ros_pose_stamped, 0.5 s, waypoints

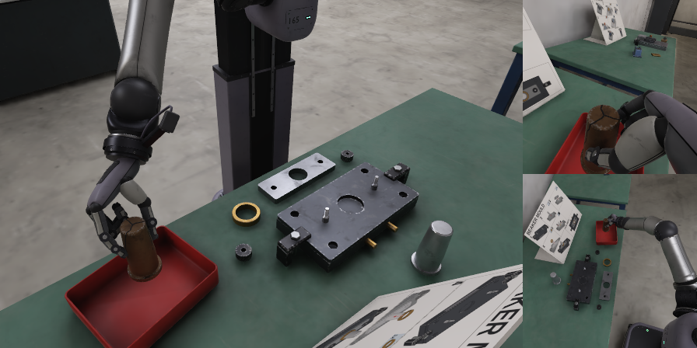R 552 -574 121, 63 13 -76, 20 -98 0, 20, tips 12 16 104, 12 59 105, 6 38 53, -9 36 47. Base. Camera 923 -602 515, -66 40 -64, 52 86 1
pose: {position: {x: 0.5524, y: -0.5743, z: 0.1214}, orientation: {x: -0.934, y: -0.095, z: -0.343, w: 0.037}}
gripper: {position: 0.0199}
thumb: {thumb_x: 0.0118, thumb_y: 0.0162, thumb_z: 0.1043}
index: {index_x: 0.0120, index_y: 0.0591, index_z: 0.1051}
middle: {middle_x: 0.0057, middle_y: 0.0381, middle_z: 0.0527}
ring: {ring_x: -0.0085, ring_y: 0.0359, ring_z: 0.0466}
base: {forward: 0.0000, left: 0.0000, turn_left: 0.000}

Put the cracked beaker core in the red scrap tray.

pose: {position: {x: 0.5515, y: -0.5795, z: 0.1170}, orientation: {x: -0.936, y: -0.079, z: -0.342, w: 0.030}}
gripper: {position: 0.0042}
thumb: {thumb_x: 0.0178, thumb_y: 0.0516, thumb_z: 0.0910}
index: {index_x: 0.0189, index_y: 0.0240, index_z: 0.0889}
middle: {middle_x: 0.0057, middle_y: 0.0377, middle_z: 0.0531}
ring: {ring_x: -0.0085, ring_y: 0.0360, ring_z: 0.0465}
base: {forward: -0.0001, left: 0.0000, turn_left: 0.000}
